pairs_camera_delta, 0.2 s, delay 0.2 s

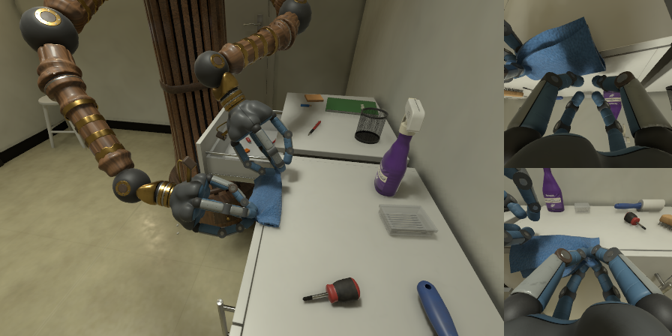R -8 106 562, 97 23 -4, -23 96 -14, 5, tips 0 -11 180, 10 -3 179, 1 14 177, -13 7 178. L 67 -10 630, 58 80 17, -11 -14 98, 29, tips 0 24 179, 24 0 179, 0 -24 179, -24 0 179. Camera 1223, -1 -81 -59

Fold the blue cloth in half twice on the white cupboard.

R: position x=-1 y=+2 z=+1 rotation rx=-0.2 ry=-0.3 rz=+0.4 grip=-5 thumb thumb_x=+0 thumb_y=+35 thumb_z=-26 index index_x=-43 index_y=+3 index_z=-38 middle middle_x=-1 middle_y=-41 middle_z=-33 ring ring_x=+41 ring_y=-7 ring_z=-36 | L: position x=-1 y=+23 z=+11 rotation rx=-0.7 ry=-0.9 rz=-0.9 grip=+1 thumb thumb_x=+0 thumb_y=+0 thumb_z=+0 index index_x=+0 index_y=+0 index_z=+0 middle middle_x=+0 middle_y=+0 middle_z=+0 ring ring_x=+0 ring_y=+0 ring_z=+0
